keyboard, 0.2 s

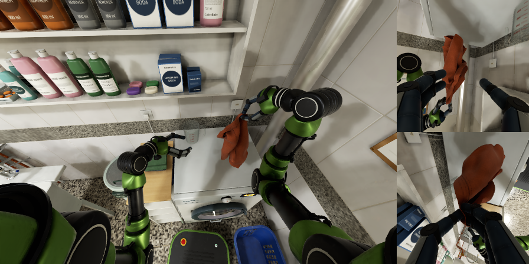R 189 354 413, -41 84 36, 14 45 -88, 0, tips 0 -5 146, 12 5 148, -12 4 147. L -62 496 370, 85 38 35, -38 0 92, 61, tips 0 40 146, 12 -38 147, -12 -39 147. Base. Head 5 48. Camera 1674, 0 75 67, 100 0 0

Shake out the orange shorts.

R> a7 r1 s9 q5 L> a2 f2 s2
